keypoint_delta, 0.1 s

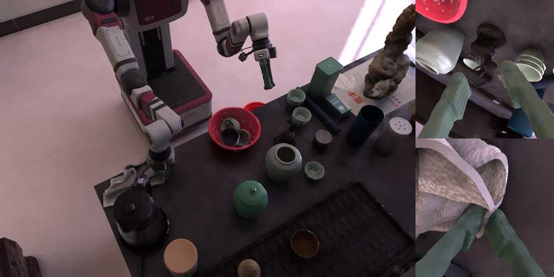R -148 1001 498, 0 99 -15, 100 0 0, 2. L 221 856 785, 24 70 -67, 35 59 73, 35. Camera 1021, 0 84 54, 100 0 0

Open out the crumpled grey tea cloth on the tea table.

R518498507506501500497500499 L500500500
